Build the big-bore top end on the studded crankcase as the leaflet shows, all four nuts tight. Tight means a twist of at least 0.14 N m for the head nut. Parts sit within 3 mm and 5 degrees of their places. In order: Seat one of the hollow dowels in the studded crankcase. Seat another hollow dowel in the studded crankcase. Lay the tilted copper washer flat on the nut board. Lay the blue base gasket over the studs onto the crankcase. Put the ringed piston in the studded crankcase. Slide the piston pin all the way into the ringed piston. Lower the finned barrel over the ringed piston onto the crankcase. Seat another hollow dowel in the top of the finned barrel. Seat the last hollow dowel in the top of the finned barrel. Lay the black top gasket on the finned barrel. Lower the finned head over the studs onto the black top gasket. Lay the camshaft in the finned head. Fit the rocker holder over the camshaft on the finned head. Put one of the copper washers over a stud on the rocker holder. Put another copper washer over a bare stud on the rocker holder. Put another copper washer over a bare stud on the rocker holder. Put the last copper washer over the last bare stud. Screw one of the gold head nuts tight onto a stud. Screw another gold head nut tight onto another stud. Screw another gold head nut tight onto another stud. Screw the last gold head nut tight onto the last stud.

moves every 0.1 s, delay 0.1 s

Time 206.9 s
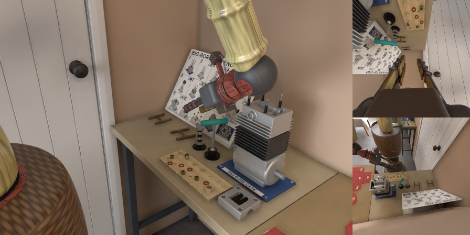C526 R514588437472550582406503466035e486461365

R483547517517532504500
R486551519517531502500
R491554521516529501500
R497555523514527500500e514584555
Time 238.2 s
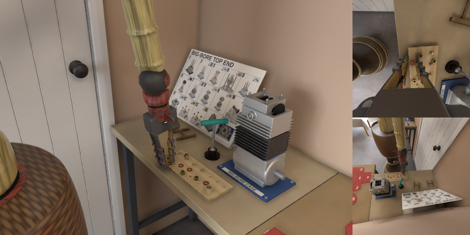C526 R495634444511599508581486557022e465467409

R503498498500492499500
R502500498500494499500
R500501499
R500502499
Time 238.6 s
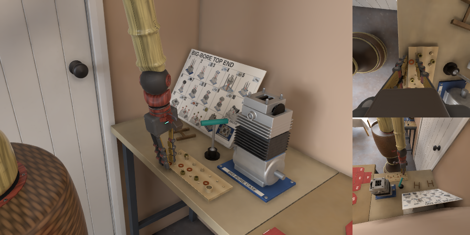C526 R496634444511599509576486564022e466467409

R500501499
hold
hold
R500500499
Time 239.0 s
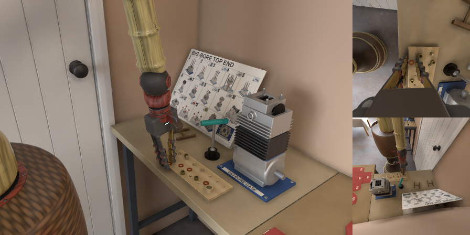C526 R496635444511599509576486564022e466467410

hold
hold
R499499498
R499498498
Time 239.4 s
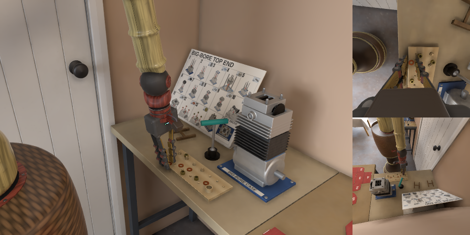C526 R496635444511599509576486564022e466468410

R500497499
R500498499
R499499497
R498499496
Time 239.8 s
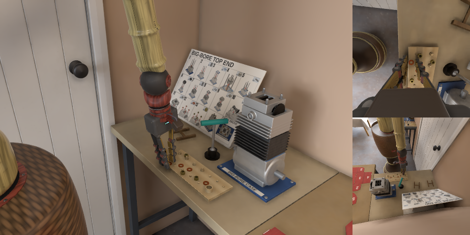C526 R496635444511599509576486564022e466467410

R497498497
R497498497
hold
R499499498
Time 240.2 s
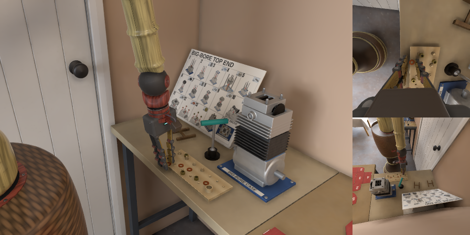C526 R495635443511599509576486564022e466467409

R499501499
R500502499
hold
hold
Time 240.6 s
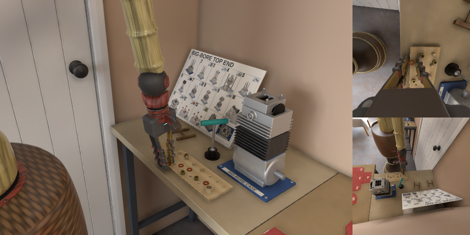C526 R494635443511599509576486564022e466467409

R499500498500500501492
hold
R500500498500500500500
hold
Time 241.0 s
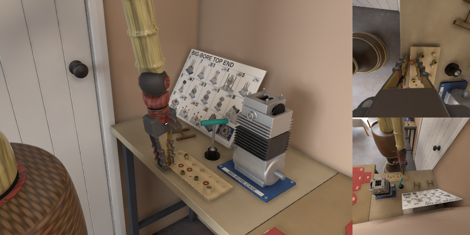C526 R494635443511599509576486564022e466467410

hold
hold
hold
hold
R499497498
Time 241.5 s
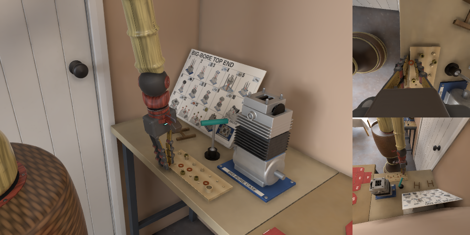C526 R495635443511599509576486564017e466467409

R499493498
R500489499
R499489498
R500493499
